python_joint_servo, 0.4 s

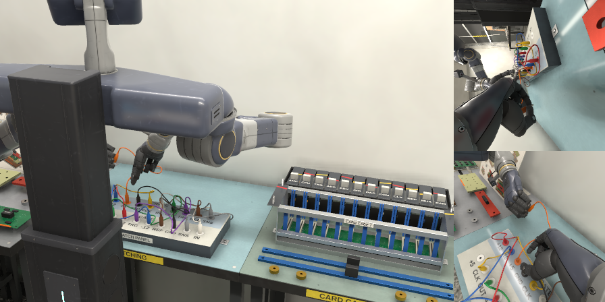R joints 13 77 -97 100 62 -53 71, 366 133 118, -36 27 -89, 83 53 -18, 13, tips 16 27 125, 15 66 125, 6 44 74, -10 40 66, -22 40 58. L joints 67 61 -82 67 121 -94 -162, 472 258 99, 48 -62 -61, 79 61 0, 0, tips 18 -38 106, 19 -52 108, 7 -45 63, -10 -43 56, -22 -42 51. Torso joints 559. Base. Camera -829 -551 787, 88 28 -39, 31 -95 1
right.servo_j([0.231, 1.345, -1.688, 1.748, 1.081, -0.928, 1.244])
right.gripper.move(0.013)
right.move_thumb(0.016, 0.027, 0.125)
right.move_index(0.015, 0.066, 0.125)
right.move_middle(0.006, 0.044, 0.074)
right.move_ring(-0.010, 0.040, 0.066)
right.move_little(-0.022, 0.040, 0.058)
left.servo_j([1.167, 1.072, -1.430, 1.163, 2.106, -1.640, -2.833])
left.gripper.move(0.000)
left.move_thumb(0.018, -0.038, 0.106)
left.move_index(0.019, -0.052, 0.108)
left.move_middle(0.007, -0.045, 0.063)
left.move_ring(-0.010, -0.043, 0.056)
left.move_little(-0.022, -0.042, 0.051)
torso.move(0.559)
base.move(0.000, 0.000, 0.000)

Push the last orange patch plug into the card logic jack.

right.servo_j([0.247, 1.290, -1.561, 1.506, 1.320, -0.796, 1.015])
right.gripper.move(0.012)
right.move_thumb(0.016, 0.028, 0.124)
right.move_ring(-0.010, 0.040, 0.065)
left.servo_j([1.166, 1.070, -1.431, 1.159, 2.105, -1.640, -2.837])
left.move_thumb(0.018, -0.041, 0.105)
left.move_index(0.020, -0.046, 0.104)
torso.move(0.561)
